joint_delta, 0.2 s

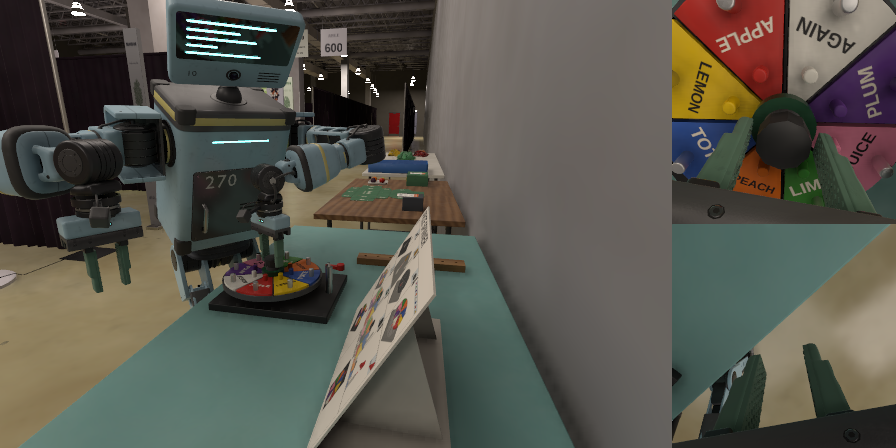R joints 101 75 -79 115 -92 92 32, 419 -393 169, 0 0 -100, 13 -99 0, 32. L joints 112 7 -104 110 85 -77 -164, 345 -31 97, 0 1 -100, -100 -5 0, 52. Torso joints 446. Base. Camera 1121 -467 433, -74 62 -27, 64 77 0

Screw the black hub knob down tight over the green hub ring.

L493502506499497493638500 B500500500
